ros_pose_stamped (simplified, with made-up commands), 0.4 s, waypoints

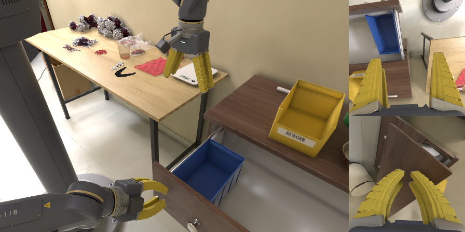R 602 -64 715, 44 69 -57, -15 69 71, 14. L 582 156 977, 1 0 -100, -95 30 -1, 110. Camera 761 -379 1292, -29 73 -62, 92 40 3
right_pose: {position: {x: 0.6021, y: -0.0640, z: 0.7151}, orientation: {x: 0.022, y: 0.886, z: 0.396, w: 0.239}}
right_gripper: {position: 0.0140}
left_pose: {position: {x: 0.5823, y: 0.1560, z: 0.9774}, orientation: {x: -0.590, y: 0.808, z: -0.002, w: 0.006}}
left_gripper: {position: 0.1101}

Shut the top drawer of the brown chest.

right_pose: {position: {x: 0.6218, y: -0.0072, z: 0.7146}, orientation: {x: 0.023, y: 0.887, z: 0.394, w: 0.240}}
right_gripper: {position: 0.0115}
left_pose: {position: {x: 0.5776, y: 0.1582, z: 0.9816}, orientation: {x: -0.590, y: 0.807, z: 0.001, w: 0.000}}
